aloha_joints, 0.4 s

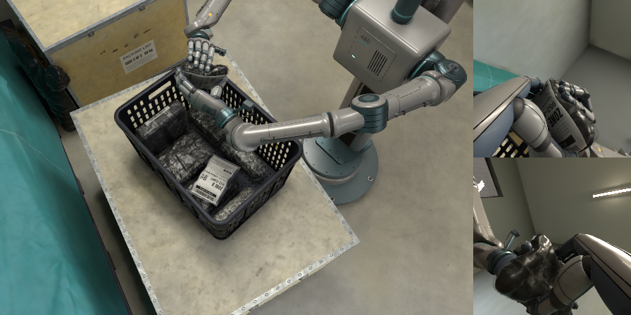R joints 132 70 36 95 78 -64 -139, 614 -230 418, 74 65 -15, -13 36 93, 79, tips 20 -6 123, 21 89 123, 4 88 123, -12 91 119, -28 85 106. L joints 101 -7 57 35 70 -66 -13, 606 -239 413, -58 -82 -1, -79 56 -27, 93, tips 15 16 119, 21 -113 113, 4 -113 119, -12 -114 114, -28 -104 97. Torso joints 639. Camera 975 313 1256, -29 -31 -90, -76 65 2
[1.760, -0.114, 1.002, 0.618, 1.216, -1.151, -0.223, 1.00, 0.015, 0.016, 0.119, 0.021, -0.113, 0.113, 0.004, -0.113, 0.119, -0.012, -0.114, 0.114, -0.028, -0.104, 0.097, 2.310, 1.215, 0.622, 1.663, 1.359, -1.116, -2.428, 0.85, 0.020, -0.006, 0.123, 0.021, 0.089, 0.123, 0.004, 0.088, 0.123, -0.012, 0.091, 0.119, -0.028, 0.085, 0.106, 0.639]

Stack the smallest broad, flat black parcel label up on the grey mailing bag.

[1.764, -0.110, 1.002, 0.630, 1.215, -1.147, -0.231, 1.00, 0.016, -0.003, 0.123, 0.021, -0.101, 0.118, 0.004, -0.103, 0.121, -0.012, -0.110, 0.116, -0.028, -0.102, 0.098, 2.308, 1.210, 0.623, 1.659, 1.361, -1.115, -2.427, 1.00, 0.017, -0.038, 0.105, 0.021, 0.129, 0.100, 0.004, 0.131, 0.104, -0.012, 0.129, 0.103, -0.031, 0.122, 0.080, 0.640]
